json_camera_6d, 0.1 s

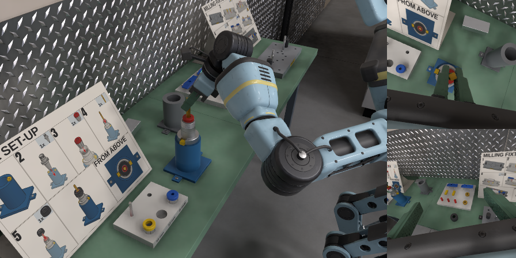R 466 -502 1221, -92 27 28, 7 -59 81, 110. L -17 -67 956, -52 59 62, 29 -56 77, 11. Base. Camera 739, 1 -80 -59
{"right": {"position": [0.466, -0.502, 1.221], "rotation": [-0.385, -0.763, -0.519, 0.073, -0.586, 0.807], "gripper": 0.110}, "left": {"position": [-0.017, -0.067, 0.956], "rotation": [-0.803, -0.582, -0.128, 0.286, -0.564, 0.775], "gripper": 0.011}, "base": [0.000, 0.000, 0.000]}

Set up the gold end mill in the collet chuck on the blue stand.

{"right": {"position": [0.466, -0.502, 1.221], "rotation": [-0.385, -0.763, -0.519, 0.073, -0.586, 0.807], "gripper": 0.110}, "left": {"position": [-0.017, -0.062, 0.958], "rotation": [-0.803, -0.582, -0.128, 0.286, -0.565, 0.774], "gripper": 0.000}, "base": [0.000, 0.000, 0.000]}
